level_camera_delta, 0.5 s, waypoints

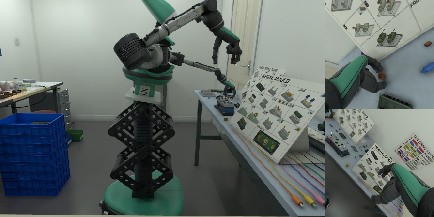R 255 38 903, 1 100 0, 96 -1 28, 68, tips 15 5 124, 23 88 125, 6 88 125, -10 40 66, -21 39 59. L 538 349 1682, 1 100 0, -100 1 -2, 33, tips 15 -23 124, 24 -71 126, 6 -71 125, -10 -40 66, -21 -39 59. Base. Camera 1164, 0 26 97, 100 -2 0

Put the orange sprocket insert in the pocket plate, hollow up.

R501500500500500500499t500500500i500500500l500500500 L500496501500500500500t500500500i500500500m500500500r500500499l500500499
